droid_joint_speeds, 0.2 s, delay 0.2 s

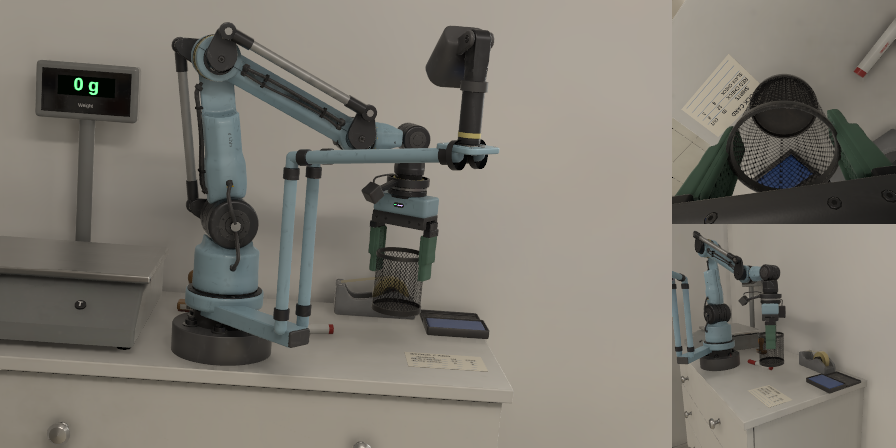R joints 29 -8 115 0 90 -41, 254 -141 136, 0 0 -100, -20 98 0, 80. Camera -1099 -1246 519, 72 67 -18, 69 -72 8

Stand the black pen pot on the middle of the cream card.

[0.33, 0.62, 0.25, 0.00, 0.00, -0.33, 0.21]
